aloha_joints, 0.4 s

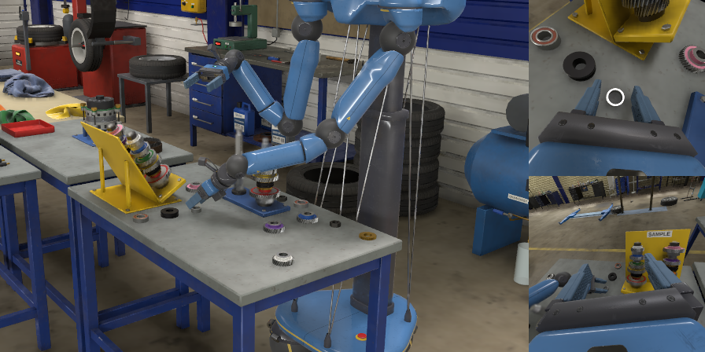R joints 49 3 141 61 -92 148, 459 -357 393, 91 28 -31, 30 -95 0, 94. L joints -29 28 50 40 -46 121, 590 -181 36, 29 -68 -67, -92 -38 0, 55. Torso joints 704. Base. Camera 1770 1695 815, -59 -75 -30, -79 62 1
[-0.500, 0.494, 0.877, 0.706, -0.795, 2.106, 0.58, 0.856, 0.047, 2.469, 1.058, -1.600, 2.575, 1.00, 0.704, 0.000, 0.000, 0.000]

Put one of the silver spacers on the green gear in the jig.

[-0.498, 0.521, 0.778, 0.767, -0.745, 2.031, 0.58, 0.856, 0.047, 2.469, 1.058, -1.600, 2.575, 1.00, 0.704, 0.000, 0.000, 0.000]
